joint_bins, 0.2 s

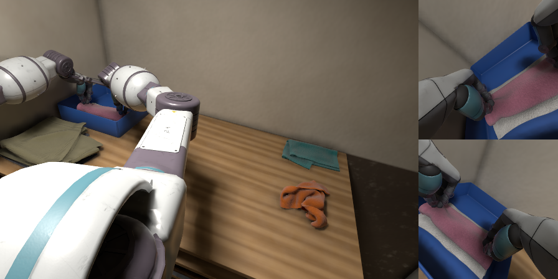R joints 97 2 -88 51 51 -59 62, 946 161 76, 1 9 -100, 100 -1 1, 0, tips 21 50 153, 30 64 154, 6 63 154. L joints 86 33 -58 53 50 -59 9, 988 361 78, 0 14 -99, -99 11 1, 0, tips 21 -54 151, 31 -64 154, 6 -60 153. Torso joints 516. Base. Camera -47 -300 683, 81 3 -58, 9 -99 9

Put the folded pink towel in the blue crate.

127 127 128 124 128 130 126 0 130 143 123 127 115 124 129 122 126 129 125 128 123 128 130 126 0 128 128 128 128 128 128 128 128 128 128 128 128 128
